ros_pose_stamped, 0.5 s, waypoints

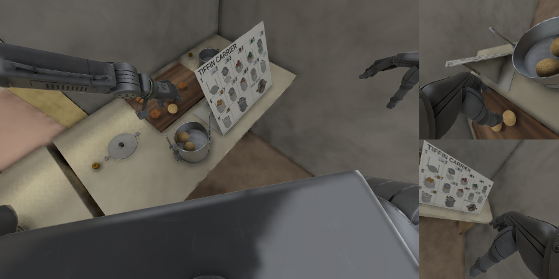R 322 -466 336, 0 0 -100, 100 0 0, 81, tips 13 -11 103, 18 89 104, 3 90 105, -11 90 102, -24 88 86. L 513 63 172, 32 10 -94, -25 97 2, 33, tips 13 -8 105, 12 -70 106, 5 -37 62, -8 -34 55, -18 -33 50. Base. Camera 115 -12 616, 45 -8 -89, -17 -98 0
right_pose: {position: {x: 0.3218, y: -0.4662, z: 0.3364}, orientation: {x: -0.707, y: -0.707, z: 0.000, w: 0.001}}
right_gripper: {position: 0.0806}
right_thumb: {thumb_x: 0.0126, thumb_y: -0.0105, thumb_z: 0.1032}
right_index: {index_x: 0.0177, index_y: 0.0890, index_z: 0.1043}
right_middle: {middle_x: 0.0033, middle_y: 0.0896, middle_z: 0.1053}
right_ring: {ring_x: -0.0105, ring_y: 0.0899, ring_z: 0.1022}
right_little: {little_x: -0.0236, little_y: 0.0878, little_z: 0.0858}
left_pose: {position: {x: 0.5135, y: 0.0631, z: 0.1718}, orientation: {x: -0.121, y: 0.978, z: 0.032, w: 0.166}}
left_gripper: {position: 0.0327}
left_thumb: {thumb_x: 0.0126, thumb_y: -0.0081, thumb_z: 0.1047}
left_index: {index_x: 0.0124, index_y: -0.0703, index_z: 0.1057}
left_middle: {middle_x: 0.0053, middle_y: -0.0365, middle_z: 0.0620}
left_ring: {ring_x: -0.0081, ring_y: -0.0338, ring_z: 0.0554}
left_little: {little_x: -0.0183, little_y: -0.0326, little_z: 0.0495}
base: {forward: 0.0000, left: 0.0000, turn_left: 0.000}

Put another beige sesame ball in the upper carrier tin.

right_pose: {position: {x: 0.3218, y: -0.4668, z: 0.3361}, orientation: {x: -0.707, y: -0.707, z: 0.000, w: 0.001}}
left_pose: {position: {x: 0.6006, y: 0.0796, z: 0.0937}, orientation: {x: 0.172, y: 0.973, z: -0.026, w: 0.153}}
left_gripper: {position: 0.0331}
left_thumb: {thumb_x: 0.0127, thumb_y: -0.0079, thumb_z: 0.1047}
left_index: {index_x: 0.0124, index_y: -0.0702, index_z: 0.1057}
left_middle: {middle_x: 0.0054, middle_y: -0.0365, middle_z: 0.0621}
left_ring: {ring_x: -0.0081, ring_y: -0.0338, ring_z: 0.0555}
left_little: {little_x: -0.0180, little_y: -0.0327, little_z: 0.0490}
base: {forward: 0.0001, left: 0.0000, turn_left: 0.000}
